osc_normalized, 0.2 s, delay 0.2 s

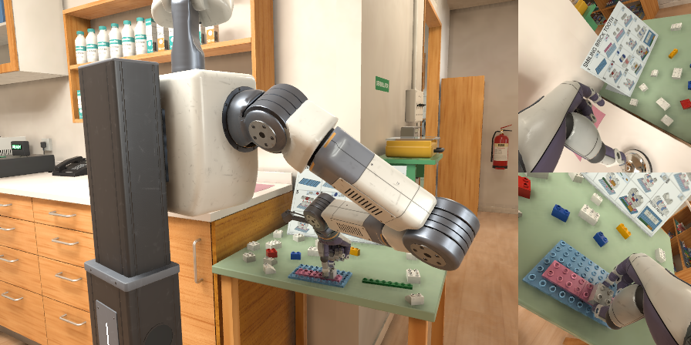R 402 -124 30, 2 1 -100, 97 25 2, 14, tips 15 27 124, 15 68 125, 6 45 62, -10 43 56, -22 42 51. L 449 313 375, 0 0 -100, -94 35 0, 57, tips 15 4 124, 15 -92 125, 7 -44 74, -10 -40 66, -21 -39 60. Base. Camera -473 -663 447, 74 66 -14, 67 -74 -3

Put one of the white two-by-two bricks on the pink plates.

[0.021, 0.015, 0.140, 0.000, 0.000, 0.000, 0.34, 0.000, -0.056, 0.000, -0.004, 0.052, 0.001, 0.000, -0.006, 0.044, 0.001, -0.020, 0.020, -0.004, -0.002, 0.021, 0.199, -0.167, -0.186, 0.010, 0.001, 0.426, 0.31, 0.000, -0.044, 0.001, 0.000, -0.010, 0.001, 0.000, 0.000, 0.000, 0.000, 0.000, 0.000, 0.000, 0.000, 0.000, 0.000, 0.000, 0.000]
